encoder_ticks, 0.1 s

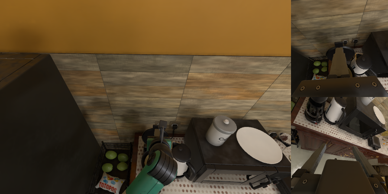R joints -10 -42 142 -1 -48 -34, 244 -157 479, 77 13 -63, 49 -75 45, 80. L joints -18 35 96 143 92 35, 543 178 626, 67 42 -62, 53 -85 0, 0. Torso joints 641. Base. Head 35 43. Camera 268 48 1118, 60 42 -68, 57 -82 0
1930,1568,3662,2042,1496,1659,80,1845,2451,3145,3676,3094,2444,0,641,0,0,2048,2447,2537

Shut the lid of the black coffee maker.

1930,1568,3663,2043,1496,1658,80,1898,2507,3026,3707,3016,2447,1,641,0,0,2048,2447,2538
